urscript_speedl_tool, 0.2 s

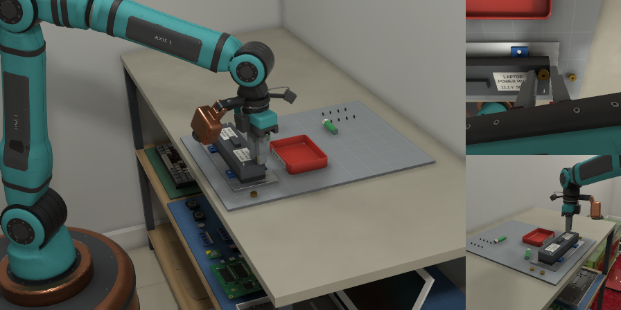R 1 825 1572, 0 100 0, 52 0 -85, 22. Camera 898, -3 46 89, 100 7 0

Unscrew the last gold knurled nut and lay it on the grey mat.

speedl(in_tool([0.000, 0.000, 0.000, -0.01, 0.00, 1.12]), a=5)
rq_move(255)
